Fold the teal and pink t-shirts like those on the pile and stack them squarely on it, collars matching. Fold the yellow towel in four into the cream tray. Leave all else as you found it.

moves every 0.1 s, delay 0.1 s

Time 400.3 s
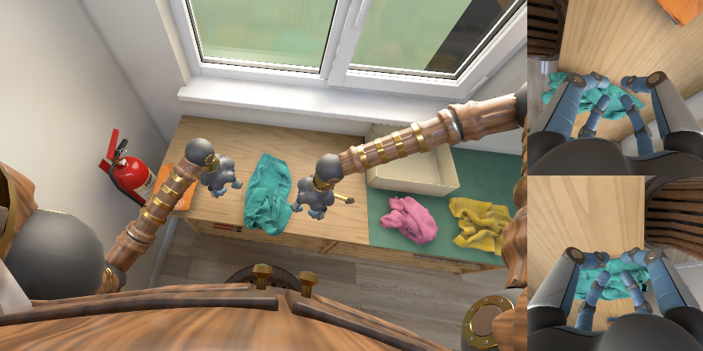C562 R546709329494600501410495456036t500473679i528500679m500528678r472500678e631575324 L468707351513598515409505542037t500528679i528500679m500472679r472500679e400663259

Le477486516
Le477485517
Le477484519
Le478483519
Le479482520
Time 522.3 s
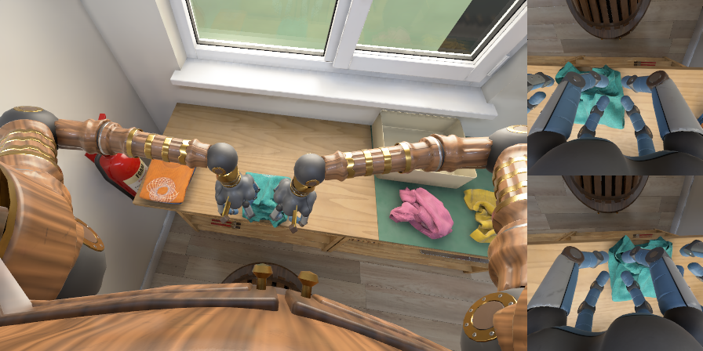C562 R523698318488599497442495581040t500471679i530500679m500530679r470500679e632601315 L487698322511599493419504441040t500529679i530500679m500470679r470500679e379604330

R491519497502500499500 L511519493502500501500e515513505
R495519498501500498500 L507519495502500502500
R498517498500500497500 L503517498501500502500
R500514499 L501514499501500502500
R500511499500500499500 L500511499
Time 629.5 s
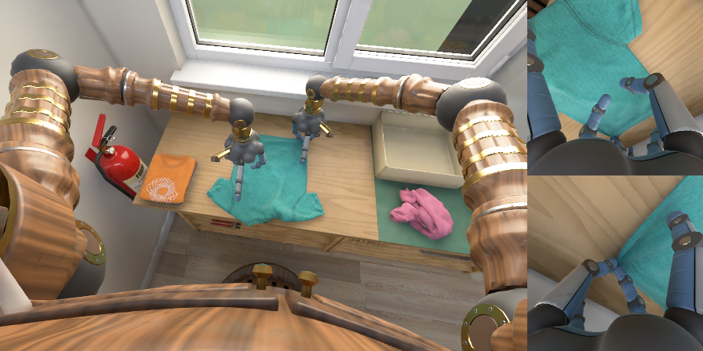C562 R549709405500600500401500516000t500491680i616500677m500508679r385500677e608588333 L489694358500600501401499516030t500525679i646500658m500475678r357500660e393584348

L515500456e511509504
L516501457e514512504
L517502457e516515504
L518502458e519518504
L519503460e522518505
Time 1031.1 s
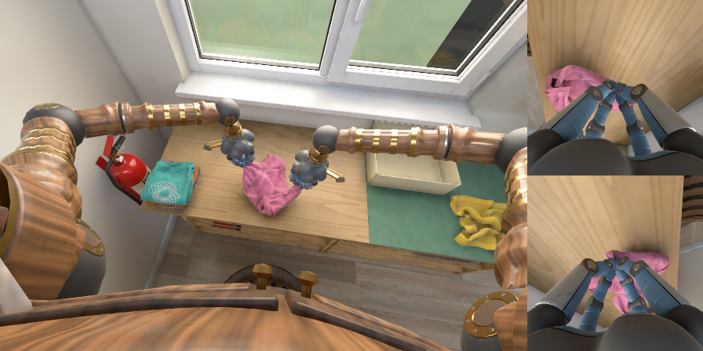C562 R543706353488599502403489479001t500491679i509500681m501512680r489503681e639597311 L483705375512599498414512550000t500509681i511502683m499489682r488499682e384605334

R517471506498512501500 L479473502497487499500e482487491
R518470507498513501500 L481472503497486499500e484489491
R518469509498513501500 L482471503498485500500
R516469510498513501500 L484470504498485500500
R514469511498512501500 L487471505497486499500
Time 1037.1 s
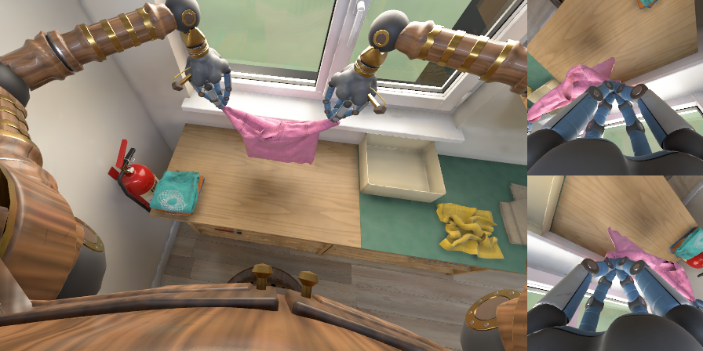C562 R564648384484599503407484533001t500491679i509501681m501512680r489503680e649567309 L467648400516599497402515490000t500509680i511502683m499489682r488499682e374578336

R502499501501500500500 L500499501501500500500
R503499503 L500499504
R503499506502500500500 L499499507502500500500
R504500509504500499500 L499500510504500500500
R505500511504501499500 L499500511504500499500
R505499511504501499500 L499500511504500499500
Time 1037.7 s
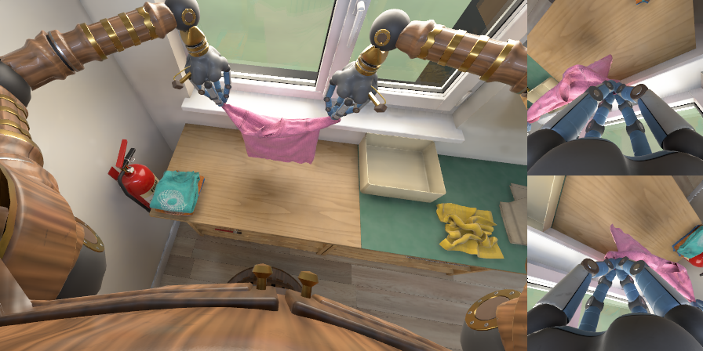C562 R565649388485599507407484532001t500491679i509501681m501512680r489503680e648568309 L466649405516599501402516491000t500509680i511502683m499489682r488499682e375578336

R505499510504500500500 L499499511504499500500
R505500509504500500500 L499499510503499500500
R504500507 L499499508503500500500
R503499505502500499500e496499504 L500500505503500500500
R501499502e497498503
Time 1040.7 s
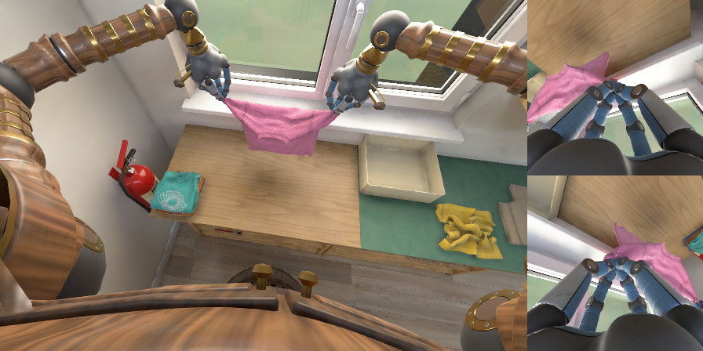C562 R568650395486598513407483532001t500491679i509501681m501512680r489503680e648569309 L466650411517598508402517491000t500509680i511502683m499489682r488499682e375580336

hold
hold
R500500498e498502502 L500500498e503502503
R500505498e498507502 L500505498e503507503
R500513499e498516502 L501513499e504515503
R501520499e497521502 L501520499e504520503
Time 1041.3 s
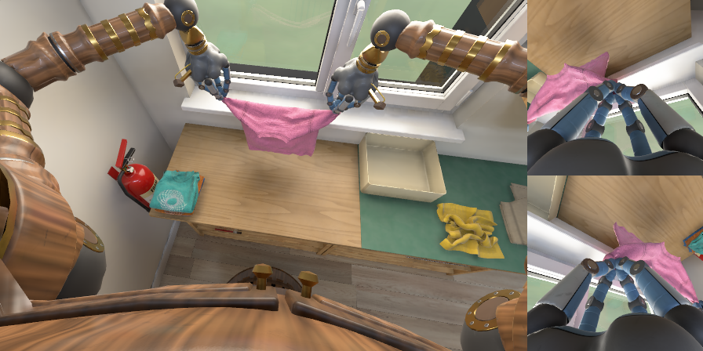C562 R567650395486598513407483532001t500491679i509501681m501512680r489503680e648567309 L465649411517598508402517491000t500509680i511502683m499489682r488499682e375578336

R501523499e498523502 L501523499e504522502
R500517499e498519502 L500517499e503519502
R500515498e498518502 L500515498e503518503
R500517497e498521502 L500517498e503520503
R500520498e498523502 L500520498e503522503
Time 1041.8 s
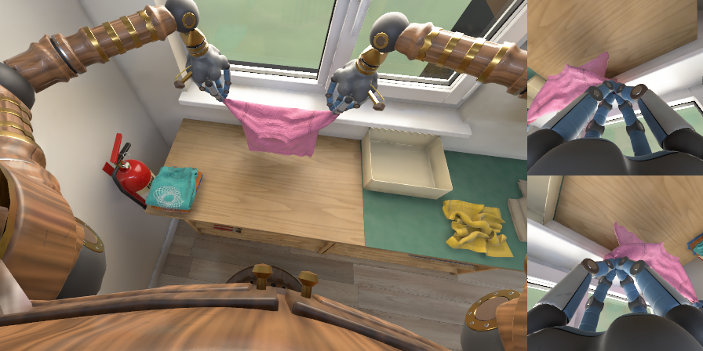C562 R567651395486598513407483532001t500491679i509501681m501511680r489503680e648567309 L466651411517598508402517491000t500509680i511502683m499489682r488499682e375579336

R500520499e497523503 L500520499e503522503
R500518499e498522502 L500518499e503521503
R501511499e498517502 L501511499e503516503
R501503499e498508502 Le503506503
Re498502502
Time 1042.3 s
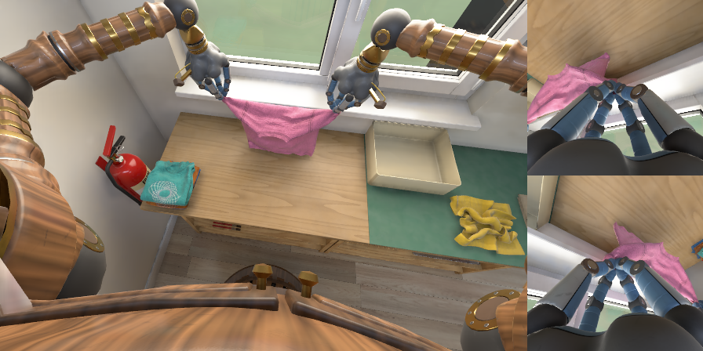C562 R568649395486598513407483532001t500491679i509501681m501511680r489503680e648567309 L466649411517598508402517491000t500509680i511502683m499489682r488499682e375578336

hold
L500500498
hold
R500500499
hold
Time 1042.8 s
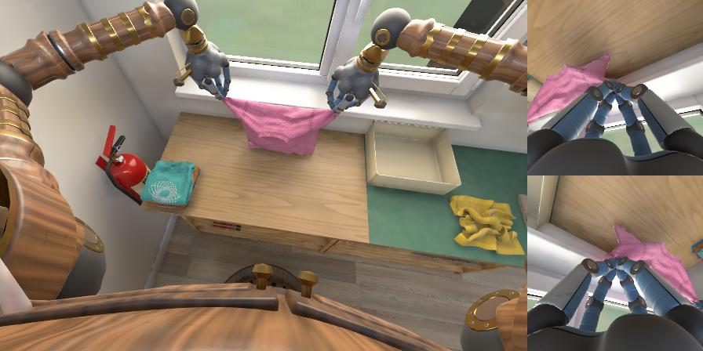C562 R568649395486598513407483532001t500491679i509501681m501511680r489503680e648567309 L466649411517598508402517491000t500509680i511502683m499489682r488499682e375578336

R500504498 L500504498
R500509497 L500509497500500499500
R500514495 L500514495
R499518493 L499517494
R499520491499501501500e499510500 L498519492499500500500
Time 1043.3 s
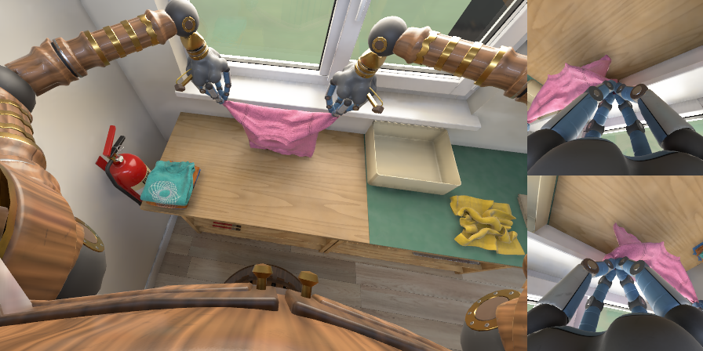C562 R567655393486598513407483532001t500491679i509501681m501511680r489503680e648571309 L465655410518598508402518491000t500509680i511502683m499489682r488499682e374582335

R499520489e499509500 L498520489
R499519486499500500500e500512498 L498519485499500500500
R498518482498500500500 L498518482498500501500
R497517480 L498517480498500501500
R497517479498499500500 L497517479498500500500
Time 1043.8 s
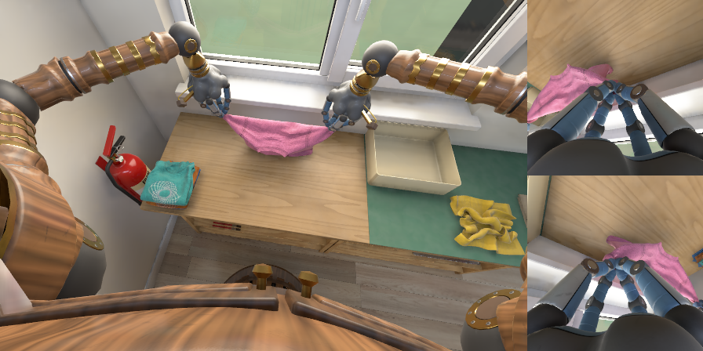C562 R566666386486598510407483533001t500491679i509501681m501511680r489503680e649577306 L464666402517598505402517491000t500509680i511502683m499489682r488499682e372589331

R497516479498499501500 L497516479498500500500e496508493
R496516479498500501500 L497516479e497505495
R497516479 L497516479498500501500e497508494
R497516479499500500500 L497515480e497511493
R498515479498500500500 L497514480498500500500e497509493
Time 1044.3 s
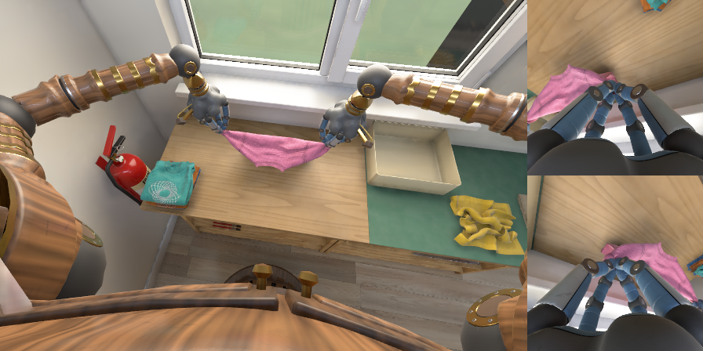C562 R564674376485599507407483533001t500491679i509501681m501511680r489503680e651581303 L463675392517599502402517490000t500509680i511502683m499489682r488499682e369592327

R497515479 L497515479
R497514479499500500500 L497515478499501500500
R497514478498500500500e501508496 L497514478498501501500
R497514478e501507496 L497513478
R496514478e501509495 L497513479
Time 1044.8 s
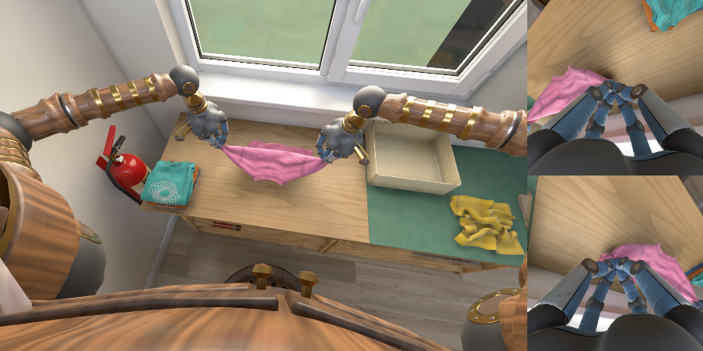C562 R563683365485599504407484533001t500491679i509501681m501512680r489503680e653586300 L461683381516599499402516490000t500509680i511502683m499489682r488499682e366597321

R497513478499499501500e501508495 L497513478498500500500
R497512478498499501500e501508495 L497512477
R497512478498500500500 L497512477498500500500
R496512477498500500500 L496511478498500501500
R497511477498500500500 L496511477498500501500
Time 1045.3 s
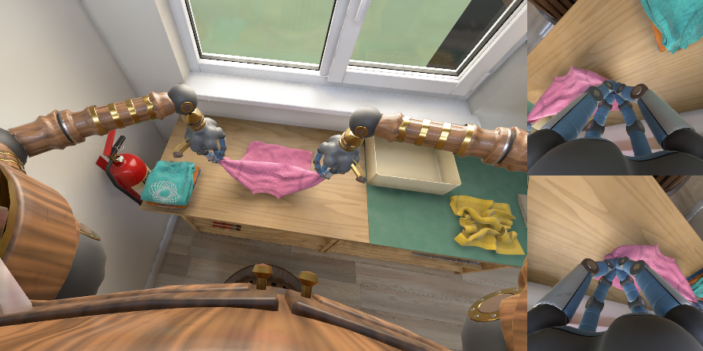C562 R560691353484599502407485533001t500491679i509501681m501512680r489503680e654591296 L459691369516599496402516490000t500509680i511502683m499489682r488499682e363601315

R497511476497500500500 L497511476498500500500
R497510476 L497511476498500500500
R497510477498500501500 L496510477497500501500
R496509478498500501500 L496508478
R497508480498500500500e500504498 L497507480498501501500e497501495
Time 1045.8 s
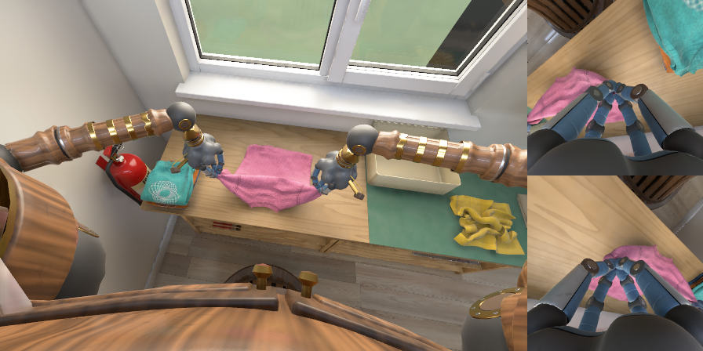C562 R558697339483599497407485534001t500491679i509501681m501512680r489503680e656597291 L456697356515599492402514489000t500509680i511502683m499489682r488499682e359606307

R498506483498500500500 L498506484e498500497
R498504487 L498505488498500500500e499502497
R499502493 L499502492e500501499
R500500497
hold
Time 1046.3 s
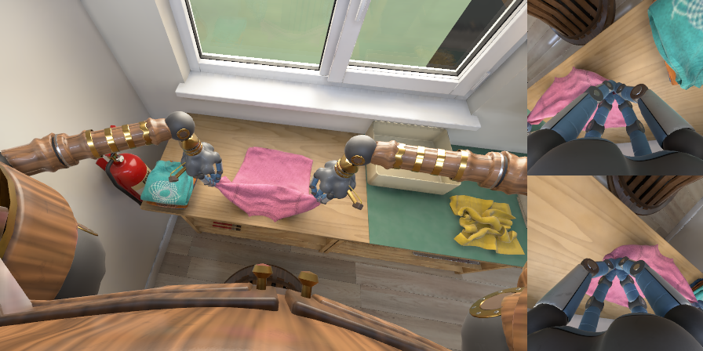C562 R557700334483598496407486534001t500491679i509501681m501512680r489503680e656598290 L456700350515598490402514490000t500509680i511502683m499489682r488499682e358606305

hold
hold
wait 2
R499500495 L500499495
R499500490499500500500 L499500490
R498501485 L498501485499500501500
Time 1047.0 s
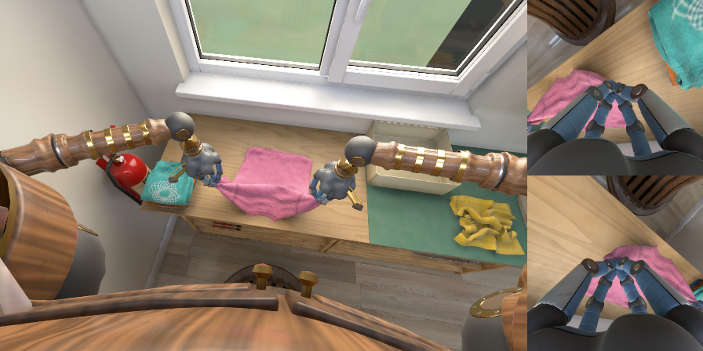C562 R557700333483598495407486534001t500491679i509501681m501512680r489503680e656598289 L456700349515598490402514490000t500509680i511502683m499489682r488499682e358606305

R498502482498499501500 L498502483498500501500
R498504482 L497504482
R498506483498500500500 L497506482498500500500
R497511484 L498511484
R498516486 L499516487
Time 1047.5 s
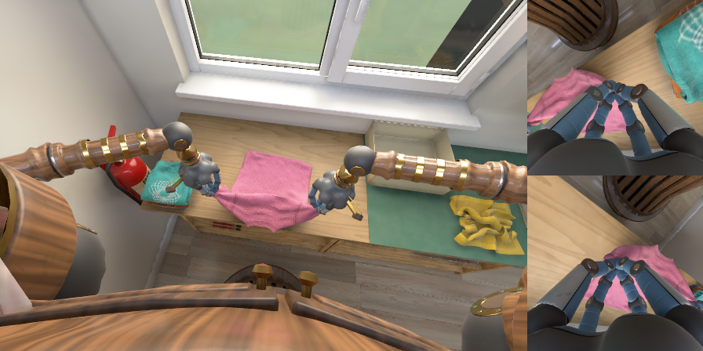C562 R555703323483598492407486534001t500491679i509501681m501512680r489503680e657601286 L454703340514598487401513489000t500508680i511502683m499489682r488499682e356607300

R499518491 L499518491
R500519495 L499518495
R500520497 L500519497
R500521497 L500521498
R500521498 L501521498
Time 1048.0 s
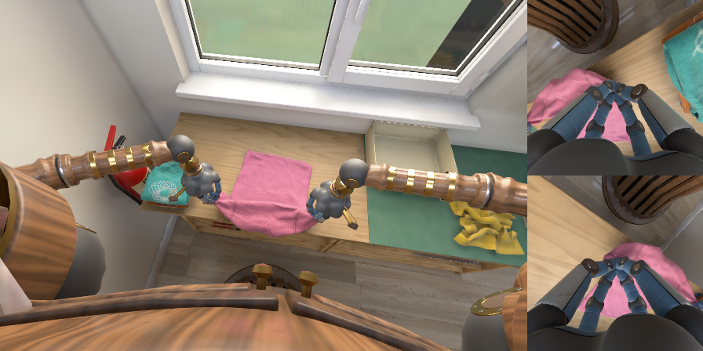C562 R555713321483598492407486534001t500491679i509501681m501512680r489503680e655606285 L454713337514598486401513489000t500508680i511502683m499489682r488499682e357611298

R500520500 L500519499
R500518500 L500518500
R501516501 L501516501
R501512502e496504503 L501512502
R501509501e497502504 L500509501
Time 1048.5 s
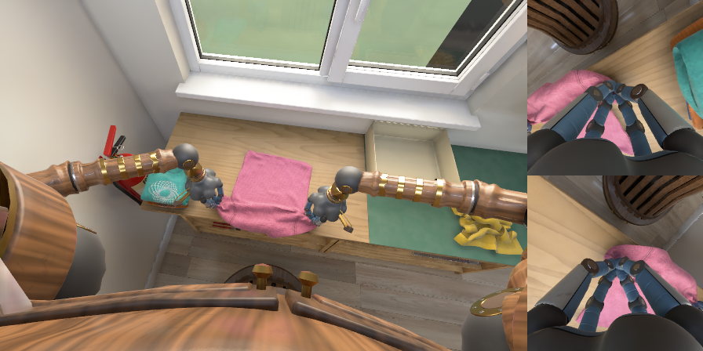C562 R555724321483598492407486534001t500491679i509501681m501512680r489503680e653612284 L454724338514598486401513489000t500508680i511502683m499489682r488499682e360617297

R501505500 L501504500
L501501499
hold
hold
hold
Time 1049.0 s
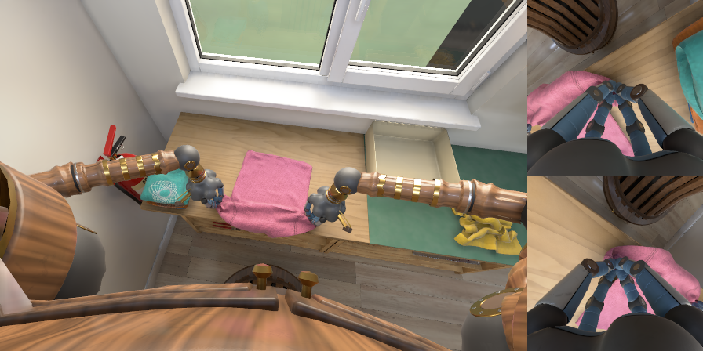C562 R555725322483598492407486534001t500491679i509501681m501512680r489503680e652612285 L454725338514598487401513489000t500508680i511502683m499489682r488499682e361618298

R501500499t500527481 L500500500i454498465m501544466r543501467
R502501499t500521485i468499475m499468476r534497474 L499501500t500477483i461498471m501536473r537501472
R503501499t500500496i489499488m499489489r511497490 L499502499t500496492i485498486m501509491r514501487
R503501498t500487500i515499500m499511499r487497500 Lt500513498i510498495m501488498r488501498
Rt500483500i517500499m499516500r484497499 L499500499t500515501i518497499m501484498r485501498
R502500499t500483501i519501501m499519503r482498501 Lt500519502i517497498m502482499r483502499
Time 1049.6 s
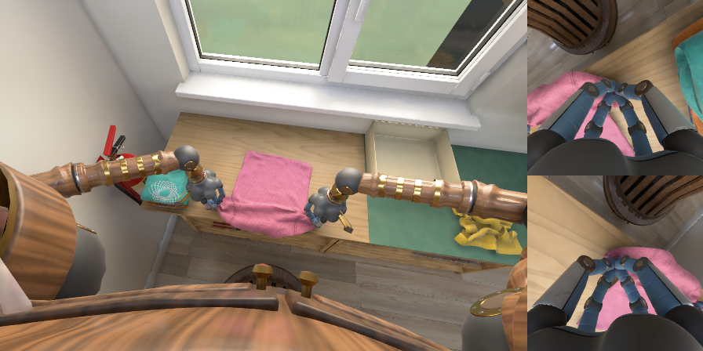C562 R556726321483598492407486534005t500487678i511499677m501512676r487502678e652612284 L453726338514598487401513489004t500511676i513502680m499488679r487499679e361618297

R502499499t500492500i509500500m499509501r491499500 L499500499t500509501i510499500m501490500r491501500
R503499499t500499500r498500500 L499500499t500503500i502500499m500497500r497500500
Rm500499500r501500500 L499499499r501500501
R502500498i499500500 L499499499t500495498i494500498m500506498r505500498
R503500498 Lt500490496i487500494m500513494r513500494
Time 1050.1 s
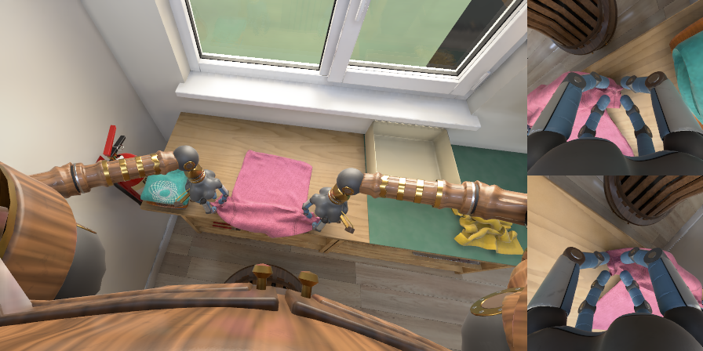C562 R557726321483598492407486534035t500473679i527500678m500527678r473500679e653612284 L453726338514598487401513489036t500528679i528500678m500472678r472500679e361618297

R503498499 L499498499t500488494i483500491m500517491r517500491
R502493499501499500500 L499492500501501500500t500493497i489500495m500511495r511500495
R502486499 L499486500502502500500t500499500i499500500m500501500r501500500
R502479500502498500500 L499478500502502500500t500503502i505500503m500495503r495500503
R501474502502497499500 L500473502502503500500t500504503i506500504m500494504r494500504
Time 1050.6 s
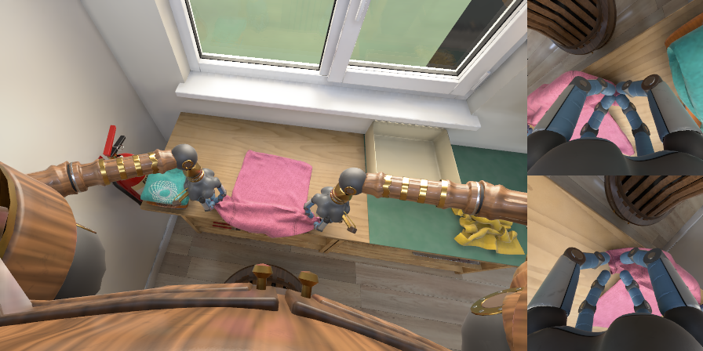C562 R558723321483598493407486533034t500473679i527500678m500527679r473500679e655610283 L452723339514598488401513491010t500516674i513500672m500487672r486500672e359616297

R500473504502497498500 L502472505503504501500t500504503i506500504m500494504r494500504
R500475508503498497500 L505474508504504502500t500508503i510500504m500490504r491500504
R498477513503498497500 L510477514504504502500i508500503m500492503r492500503
R498479518503497496500 L513479518504504502500
R497481522503497496500 L517480523504504502500
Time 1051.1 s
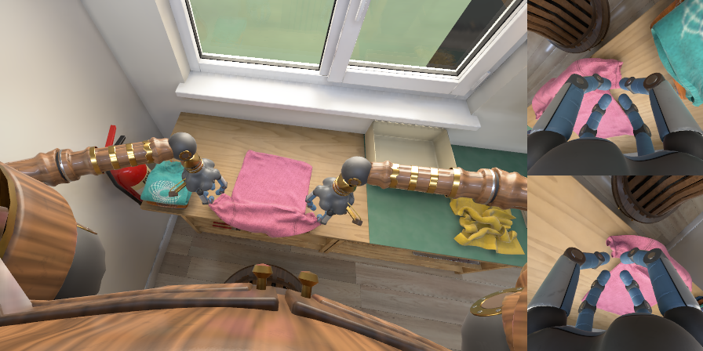C562 R558708327488599497404489527034t500473679i527500678m500527679r473500679e655601290 L455708345511599494401511499032t500526679i525500678m500475678r475500678e359608305

R496482525503498497500 L519482525504504502500
R497487521502499498500 L516487521503504502500
R498492514501499498500 L512492514
R499496506501499499500 L507496506501501500500
hold
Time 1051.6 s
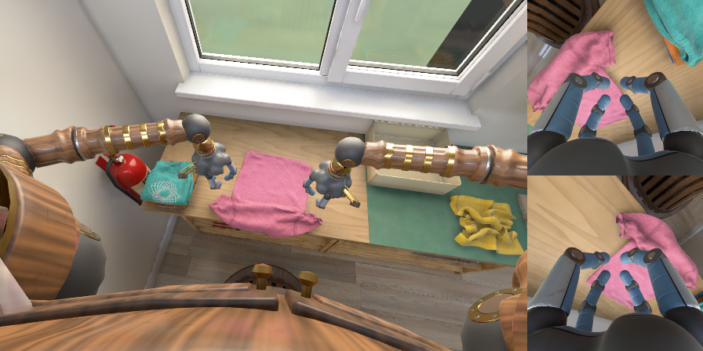C562 R557701337493600500403493524034t500473679i527500678m500527679r473500679e652597296 L462701355507600498400508505034t500527679i526500678m500474679r473500679e365606314

L500499499501500500500
L500499499
hold
hold
R501500500 L500500499
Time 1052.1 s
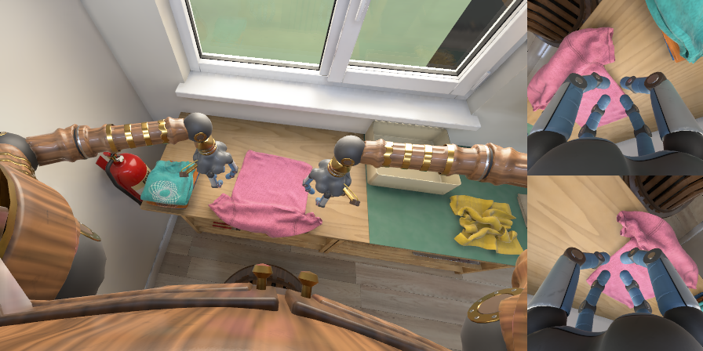C562 R557701338493600501403493523034t500473679i527500678m500527679r473500679e652597297 L463701356507600499400507506034t500527679i526500678m500474679r473500679e365606315

R501500500 L500501499
hold
R500500499
Re498497504 L500499499
hold
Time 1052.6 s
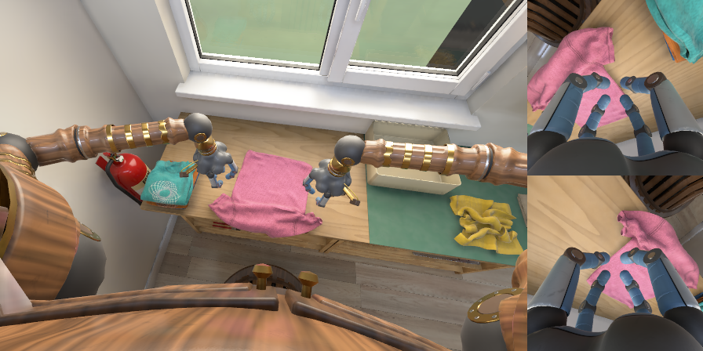C562 R557701338493600501403493523034t500473679i527500678m500527679r473500679e652597296 L463701356507600498400508506034t500527679i526500678m500474679r473500679e365607315

Lt500504502i507500503m500496502r494500502
Lt500524507i534500509m500476507r467500508
Lt500547507i578500502m500446507r423500502
Lt500561501i596500485m500435501r404500485
Lt500552495i582500471m500442493r418500471
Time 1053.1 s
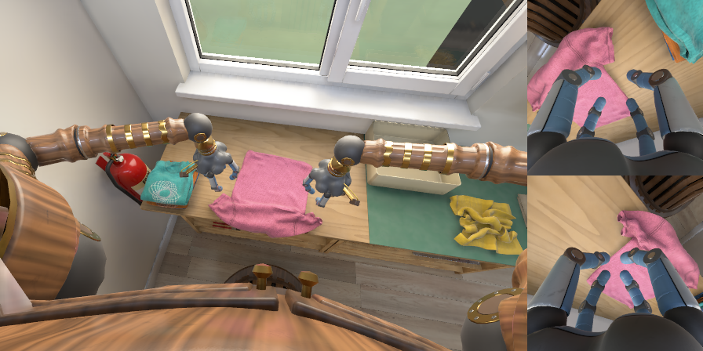C562 R557702338493600501403493523034t500473679i527500678m500527679r473500679e652596297 L463701356507600498400508506085t500553686i563500688m500448686r437500687e365607315

Lt500535493
Lt500517495i519500486r480500485
Lt500507497i506500494r493500494
hold
Ri501500501m500501501r499500501 Li503500497
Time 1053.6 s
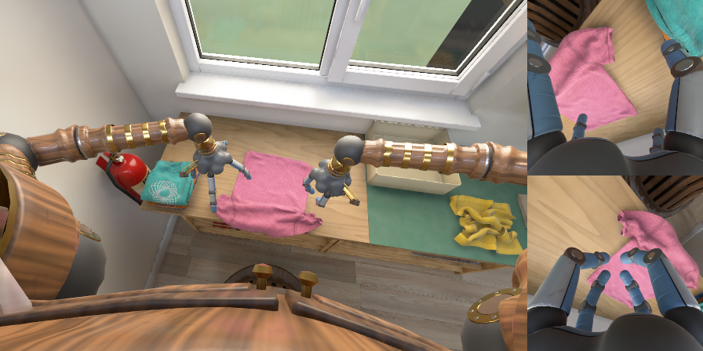C562 R557702338493600501403493523034t500473679i527500678m500527679r473500679e652596297 L463701356507600498400508506196t500609679i644500660m500391679r356500658e365607315

Rt500488504i517500506m500512504r483500506
Rt500465508i558500508m500538508r444500508 Li505500496
Rt500438505i584500497m500564504r405500491 Li505500496
Rt500437497i594500474m500565496r409500477 Li503500497
Rt500457493m500546492
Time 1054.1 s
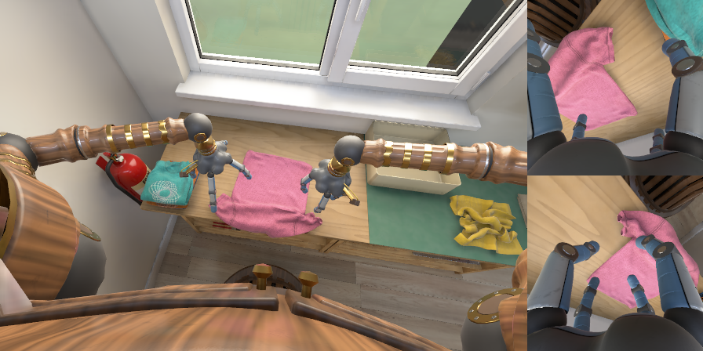C562 R557702338493600501403493523134t500422687i596500685m500576687r399500683e652596297 L463701356507600498400508506196t500610678i646500658m500391679r355500658e365607315

Rt500477493r476500485
Ri513500490r487500489 Li503500497
Rr491500493
hold
R500499500t500513500m500496499 L501499500t500494501i503500497m500504500
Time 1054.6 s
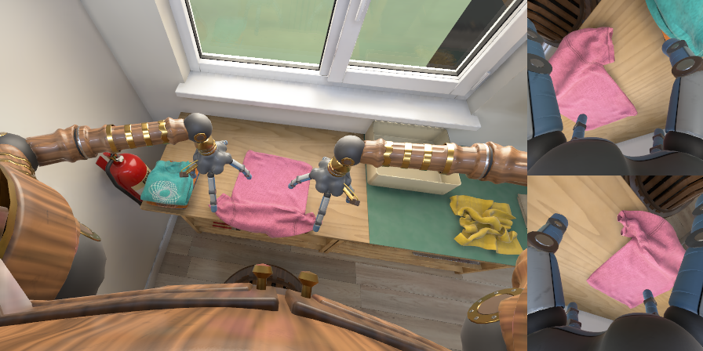C562 R557702338493600501403493523195t500389679i645500659m500609679r356500659e652596297 L463701356507600498400508506196t500610678i643500660m500391679r355500658e365607315

R500499502t500515501m500490500 L502499502t500489501m500510500
R500500503t500512500m500489500 L503500504t500488500m500511499
R500500505t500507500m500489500 L503500506t500491499i503500497m500510499
R500500507500499499500t500505500m500489500 L504499507500501501500t500494500m500511500
R501500508t500504500m500490500 L505499508t500495500m500512500
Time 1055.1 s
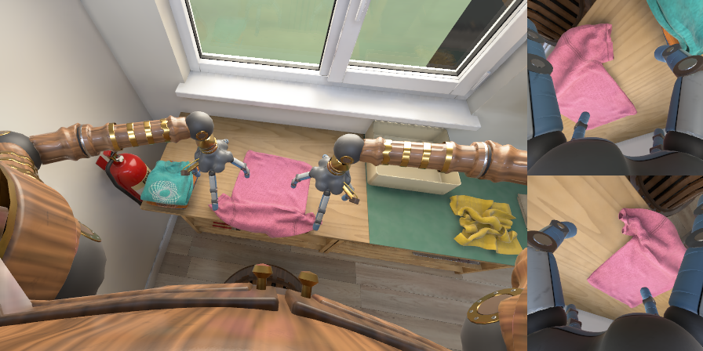C562 R557702340493600501403493523172t500405679i645500658m500596679r354500657e651596298 L464702358507600498400507506173t500596679i643500661m500404679r355500658e366607316

R501499509t500505500m500489500 L506500510t500494500m500512500
R500499509t500507500m500489500 L505500510501501500500t500493500m500512500
R500500509t500508500m500489500 L505499509t500492500m500512500
R500500509500499499500t500508500m500489500 L505499509501501501500t500492500m500512500
R500500508t500507500m500489500 L506500509t500492500m500512500
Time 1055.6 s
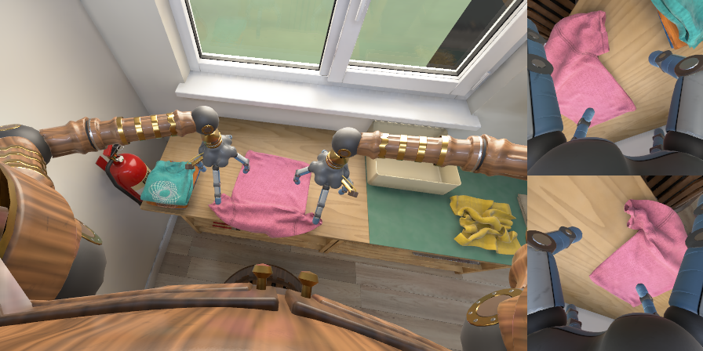C562 R557702345494600501403494522145t500415679i645500658m500579679r354500657e649596301 L466702363506600499401507508144t500586679i642500661m500422679r355500658e370607321

R501500509t500507500m500489500 L506500510t500492500m500512500
R501500509t500508500m500488500 L505500510500501500500t500492500m500512500r499500500e509497511
R500499509501500499500t500508500m500488500 L505499509t500492500m500512500
R500499509t500508500m500488500 L505499509501501501500t500491500m500512500
R500500509500499499500t500511500m500487500 L506499509t500489500m500512500
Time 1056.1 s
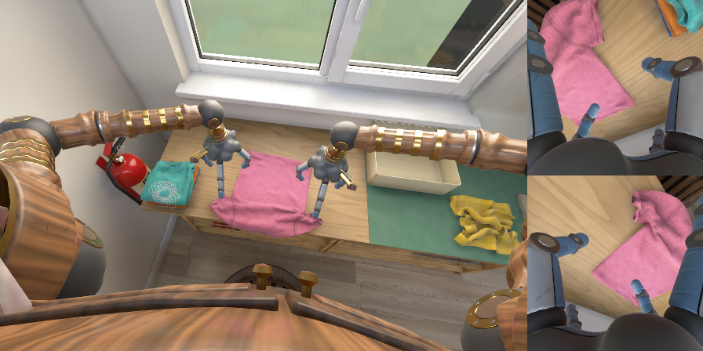C562 R557702351495600501402495521115t500428679i645500658m500562679r354500657e647595304 L469702369505600498401506509113t500573679i642500661m500440679r353500657e374606326

R500500508t500512500m500487500 L506500510t500488500m500512500
R501500509t500512500m500487500 L505500510t500488500m500512500
R500500509t500513500m500487500 L505500509500501501500t500488500m500512500
R500500509500499500500t500513499m500487499 L505499509t500487500m500512500
R500499509t500513499m500486499 L505499510t500487500m500513500
